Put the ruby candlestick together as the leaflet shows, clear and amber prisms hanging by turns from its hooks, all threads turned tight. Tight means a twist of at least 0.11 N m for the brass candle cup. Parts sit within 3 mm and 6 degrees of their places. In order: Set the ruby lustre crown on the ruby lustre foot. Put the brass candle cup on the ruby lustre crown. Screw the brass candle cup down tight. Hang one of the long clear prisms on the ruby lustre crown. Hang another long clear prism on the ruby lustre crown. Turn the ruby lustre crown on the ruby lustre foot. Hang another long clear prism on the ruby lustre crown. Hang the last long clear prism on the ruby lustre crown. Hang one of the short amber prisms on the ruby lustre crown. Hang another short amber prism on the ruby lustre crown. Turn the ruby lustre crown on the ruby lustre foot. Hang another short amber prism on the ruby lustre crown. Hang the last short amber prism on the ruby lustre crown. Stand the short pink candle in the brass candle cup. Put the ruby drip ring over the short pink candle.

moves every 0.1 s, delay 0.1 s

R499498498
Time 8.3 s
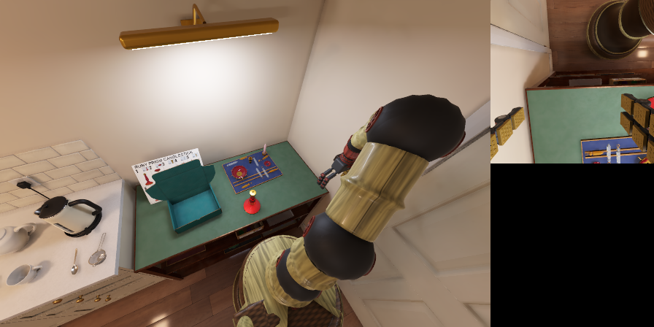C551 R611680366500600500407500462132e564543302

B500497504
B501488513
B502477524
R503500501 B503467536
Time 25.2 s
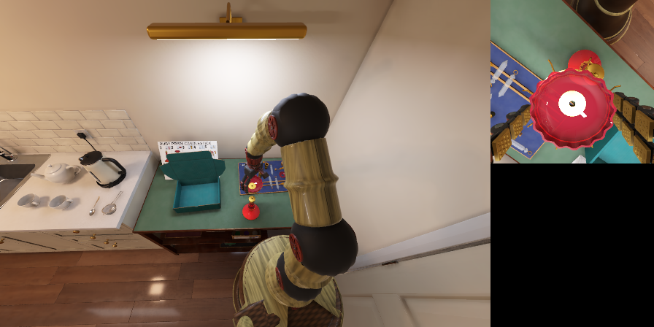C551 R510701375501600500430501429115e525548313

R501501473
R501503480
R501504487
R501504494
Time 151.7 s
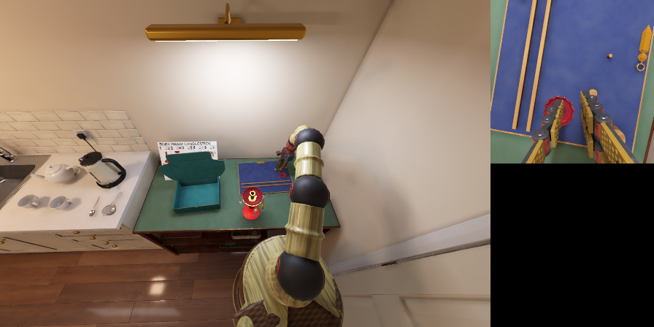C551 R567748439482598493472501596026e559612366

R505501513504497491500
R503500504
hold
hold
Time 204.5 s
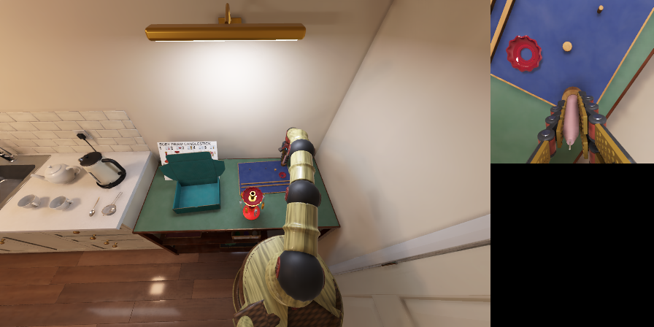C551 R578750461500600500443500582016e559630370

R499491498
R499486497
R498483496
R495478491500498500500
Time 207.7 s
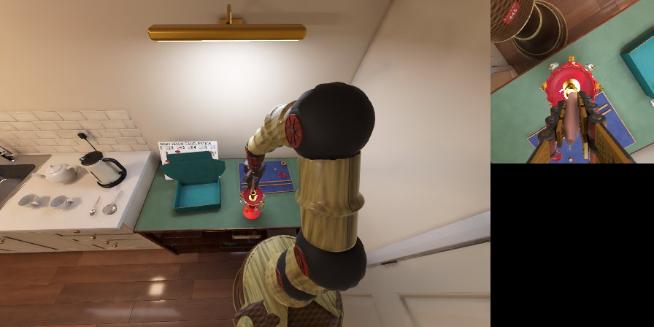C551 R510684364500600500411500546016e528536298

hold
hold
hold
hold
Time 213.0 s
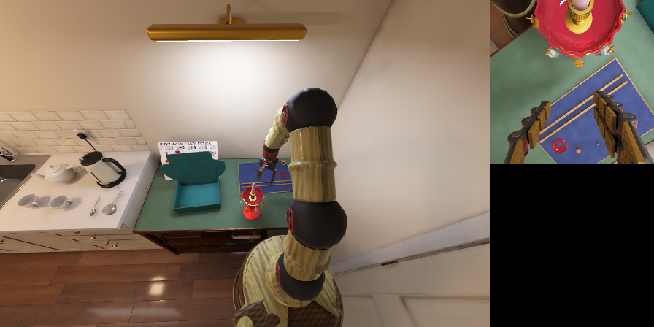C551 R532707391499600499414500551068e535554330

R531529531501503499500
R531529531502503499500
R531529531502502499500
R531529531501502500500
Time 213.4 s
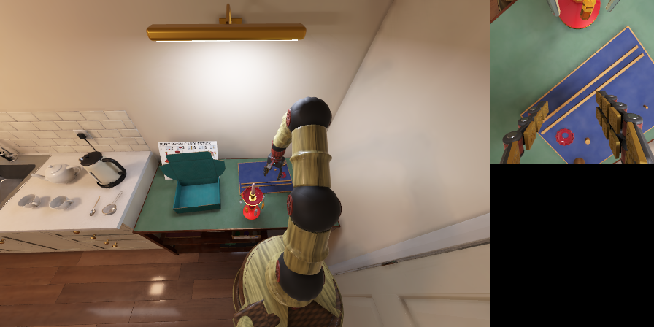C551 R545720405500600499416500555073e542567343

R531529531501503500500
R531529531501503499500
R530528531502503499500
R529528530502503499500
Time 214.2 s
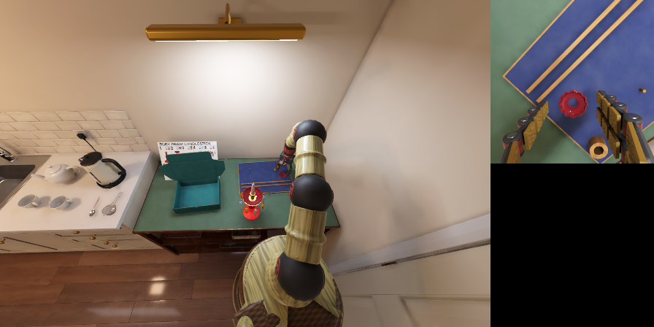C551 R570745431500600499421500561073e556599361

R504502504
hold
hold
R499499498500500500500
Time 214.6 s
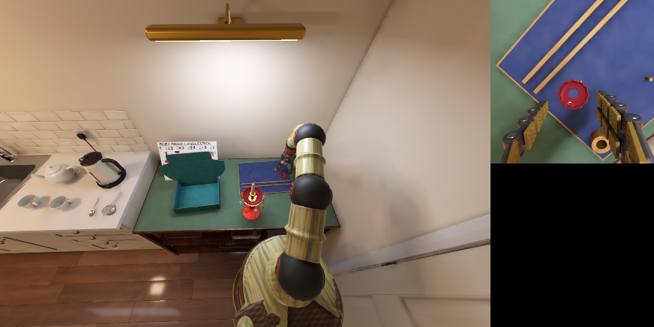C551 R573748434500600500422500562073e558603363

hold
R500499499
R499503498500496500500
R498508497500492500500
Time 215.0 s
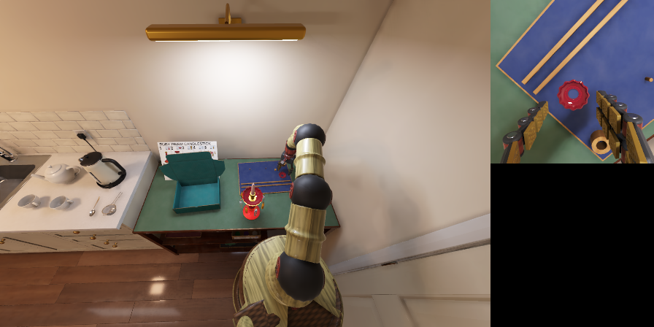C551 R573748434500600500422500562073e558603363

R497514497500489500500
R497517498501487500500
R498518498501491500500
R499514499500496500500
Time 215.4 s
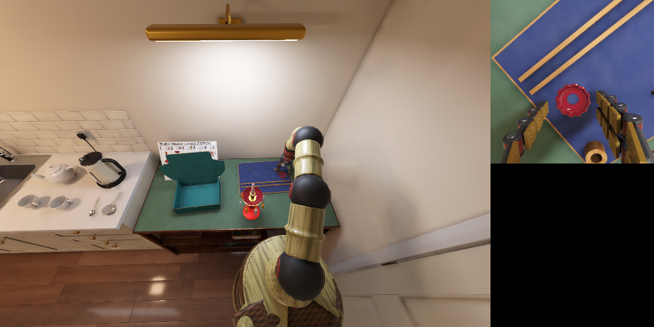C551 R572754434500600500413500549073e558608364

R500509499
R500506498
R500501498501500500500
hold
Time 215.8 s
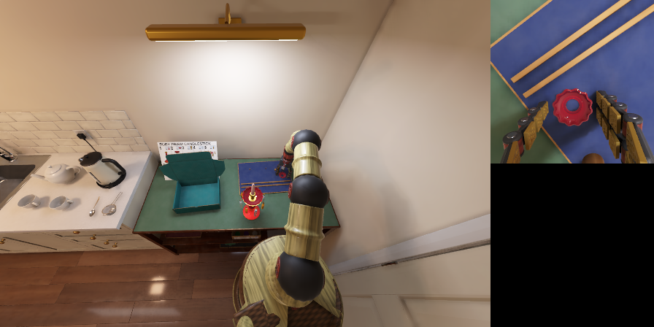C551 R572760434500600499411500546073e558613365

R499498499
R499498499500500500460
R499498499500500500460
R500498499500500500460
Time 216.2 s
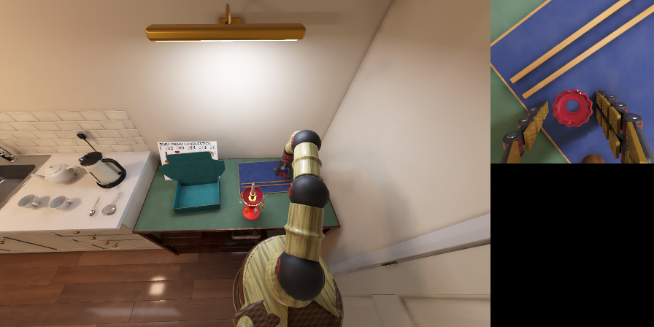C551 R572760434500600500411500546073e558613365

hold
R500498498500500500460
R499498498501500500460
R499498499501500500460
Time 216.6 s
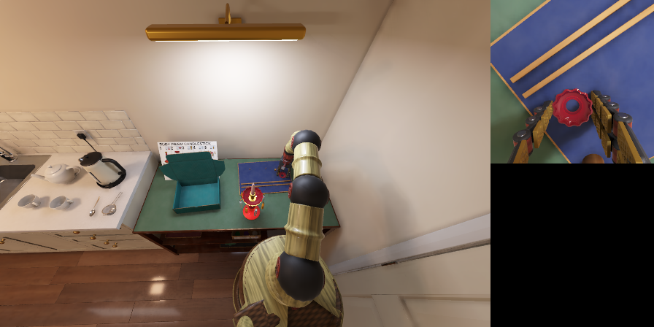C551 R572760434500600500411500546058e558613365

R499498499500500500490
R500498499500500500490
R500498499500500500490
hold
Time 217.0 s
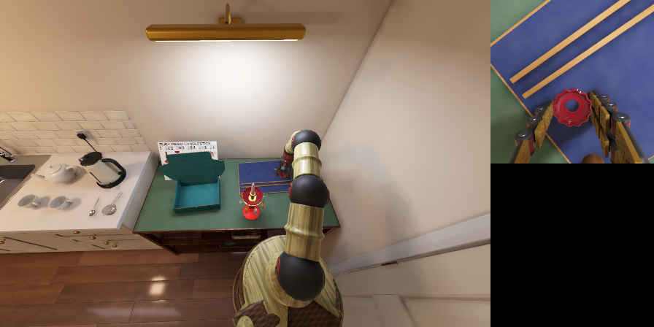C551 R572760434500600500411500546055e558613365

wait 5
R498498498
hold
hold
hold
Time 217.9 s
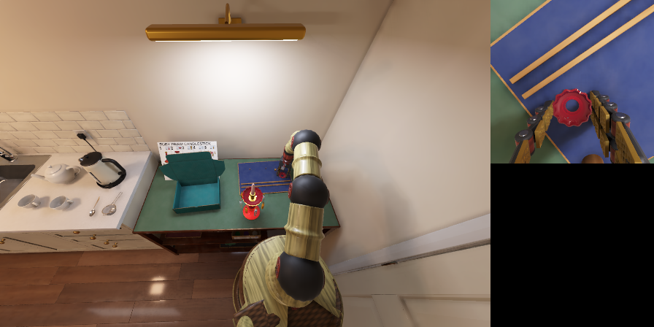C551 R572760434500600500411500546055e558612365

R499494499
R499489498
R497483496
R494477493500499500500
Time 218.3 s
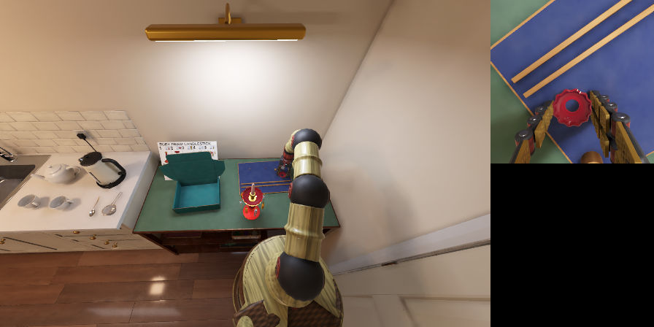C551 R572758433500600500411500546055e558611365

R489471488500498500500
R485466482500497500500
R480464476499497500500
R476463474499497500500
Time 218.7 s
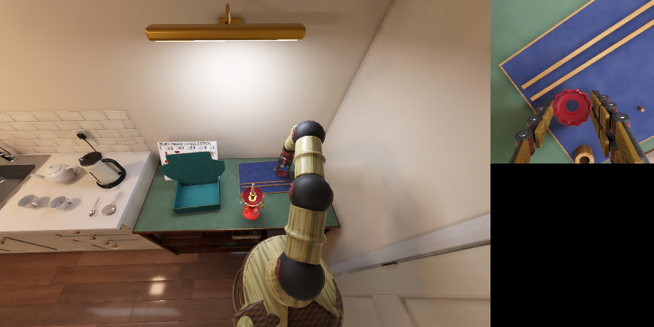C551 R567746427500600501410500543055e555598361

R475462473499496500500
R475462473499496500500
R476460474499496500500
R477460473498496501500
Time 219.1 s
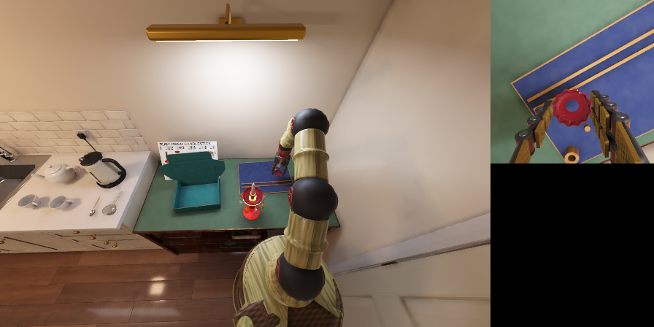C551 R556730417501600501407500538055e549581352

R477459474498496501500
R477459475499496500500
R477459475499496500500
R477459474499496501500
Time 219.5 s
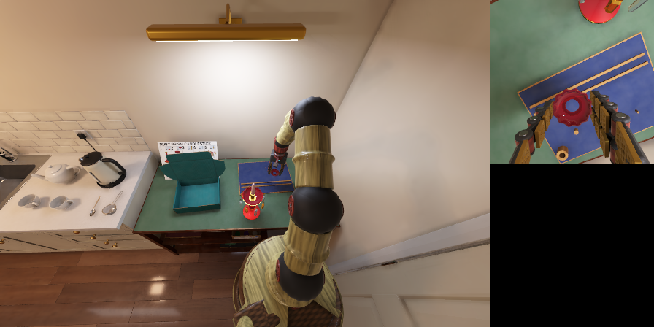C551 R547713406500600501405500532055e542565341

R477458475499496501500
R477458475499496500500
R477458475499496500500
R477459474499495500500
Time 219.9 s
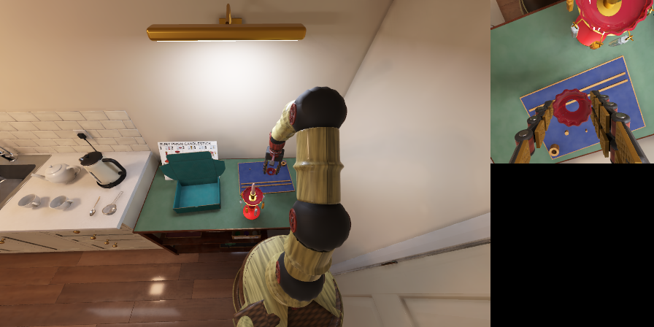C551 R537696396500600501403500526055e537551326

R477460473499495501500
R477461472499495501500
R476462471499494500500
R474465469499493500500
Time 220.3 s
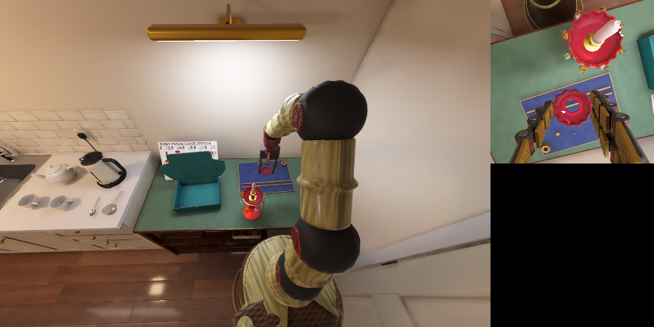C551 R527679385500600501402500519055e534541309

R473472466499492501500
R473479465499492501500
R476488468499492500500
R479495472499492500500
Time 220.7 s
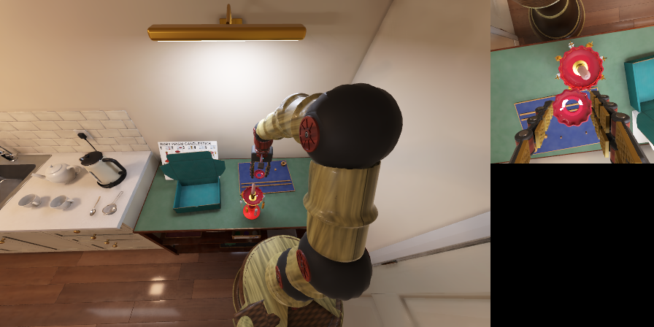C551 R516669371500600501400500507055e532534293

R485500479498494501500
R491502487499496501500
R497502494
R500500497
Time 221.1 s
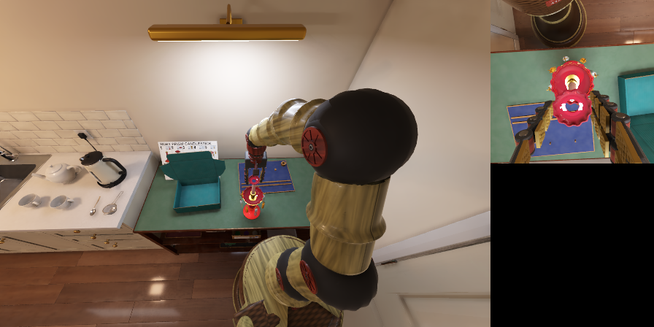C551 R510670364500600500400500499055e531533287

hold
hold
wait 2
R502499500
hold
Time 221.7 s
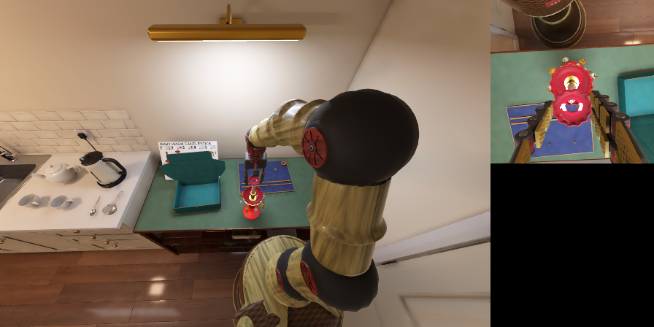C551 R510670363500600500400500499055e531533287

R502499500
hold
hold
hold
R501501499
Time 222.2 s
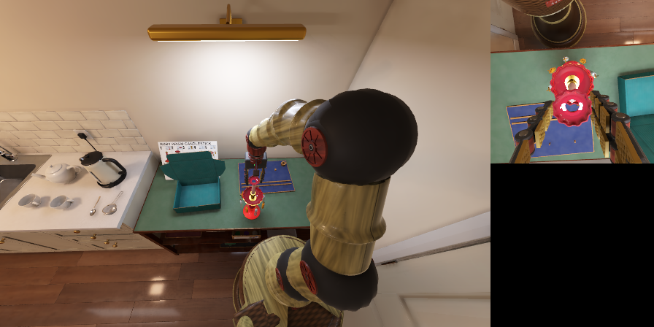C551 R510670363500600500400500499055e531533287

R502503499
R502507498e497501510
R502509498e497501511
R501511499e497503511
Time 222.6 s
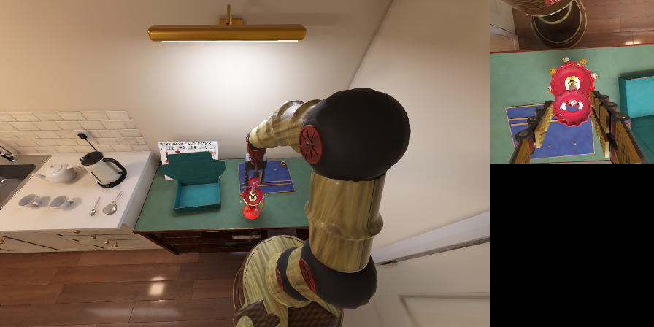C551 R510673363500600500400500499055e530534289

R501511499e497505511
R501512499e497505512
R502514499e496505514
R502519498e495507517
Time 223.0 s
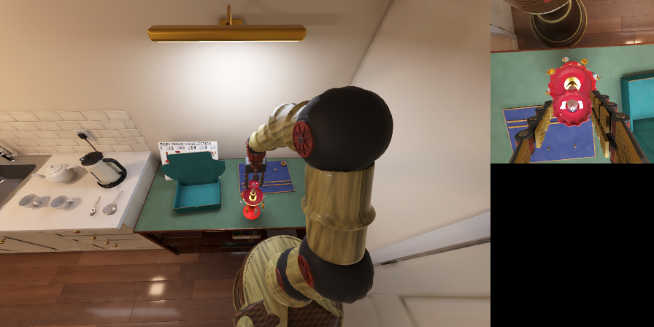C551 R510679363500600500400500499055e529535292

R501522499e494509520
R501524499e494510521
R501524499e494511521
R501522499e495511519
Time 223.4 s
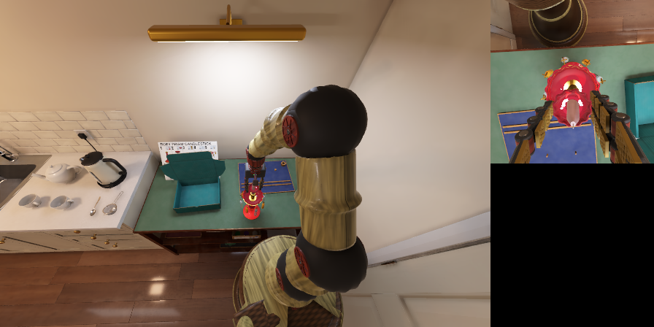C551 R511689363500600500400500499055e527538300

R501518498e495510517
R501513499e496507514
R501509499e497506511
R501505499e498505508
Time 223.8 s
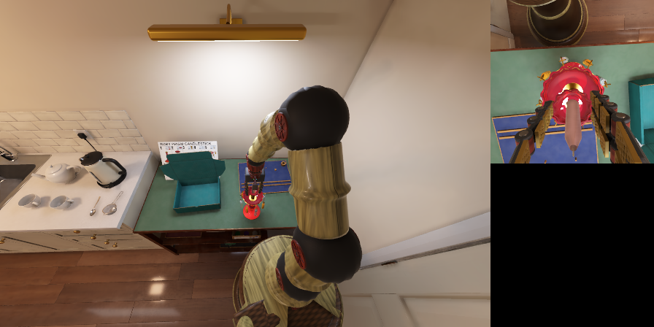C551 R511697363500600500400500499055e526541306

R501503499e498503507
hold
hold
hold
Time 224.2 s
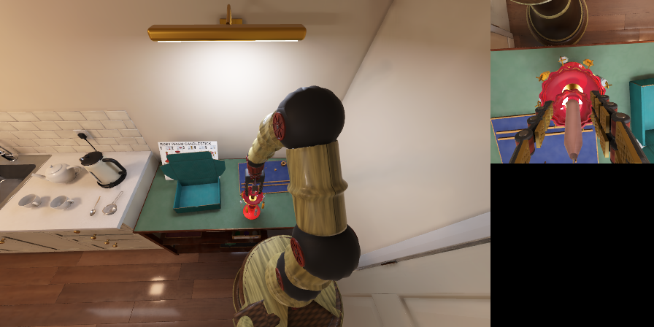C551 R511698363500600500400500499055e525542308

R501499498500500500521
hold
hold
hold
hold
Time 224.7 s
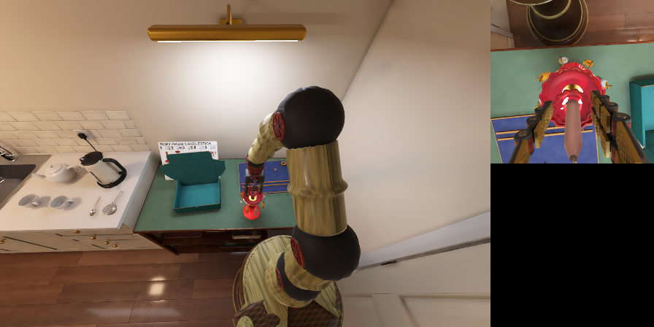C551 R510699363500600500400500499059e525542308

hold
hold
hold
R501498500
R501497503
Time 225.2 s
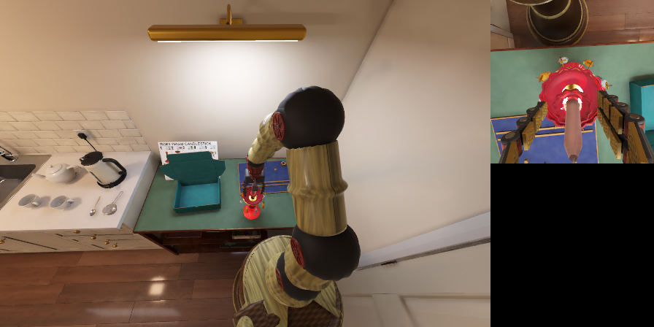C551 R510699363500600500400500499076e525542308

R501496508500500500505
R501494515
R501492522500500500522
R501489528
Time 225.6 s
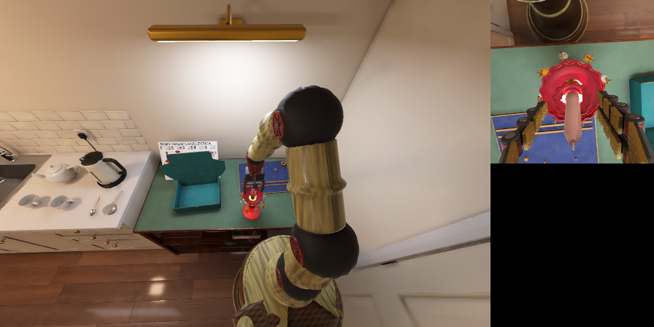C551 R511697367500600500400500499076e525542309

R500487532500500500539
R500485533
R501485533501500500540
R501484534501500500540
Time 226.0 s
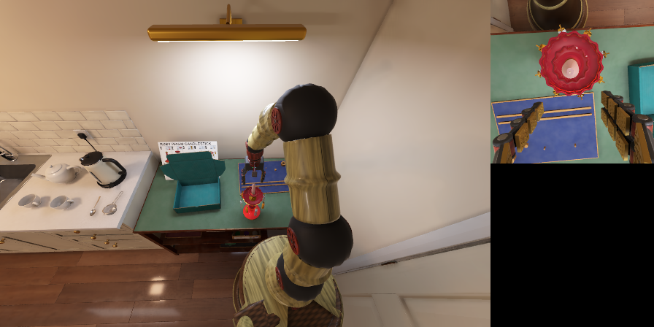C551 R510692380500600499400500499091e525544314

R500483533500500500533
R500484530
R500487525
R501491518
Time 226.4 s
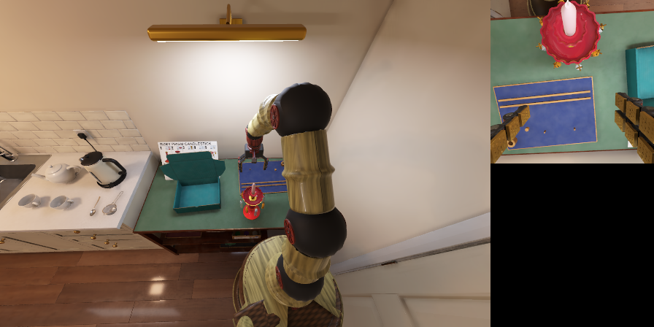C551 R510686394500600499400500499125e526546319

R501494510
R500496504
hold
R500498499
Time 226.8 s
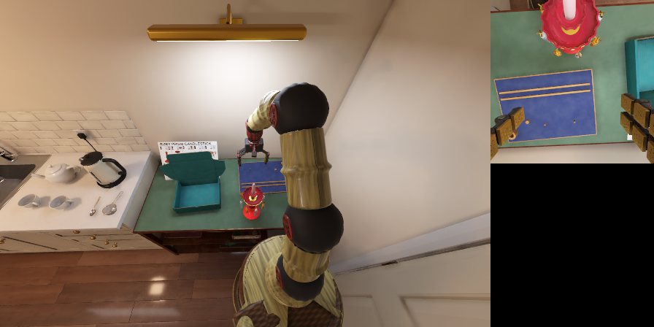C551 R510684400500600499400500499132e526547321

hold
hold
hold
hold
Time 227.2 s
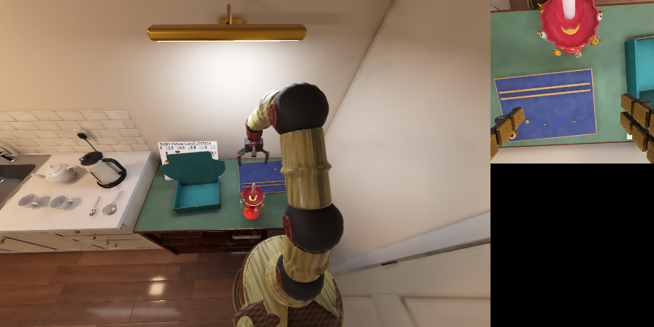C551 R510684400500600500400500499132e526547321

hold
hold
hold
hold
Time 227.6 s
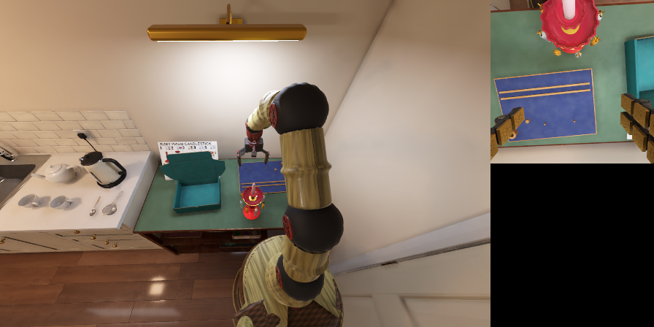C551 R510684400500600500400500499132e526547321

done
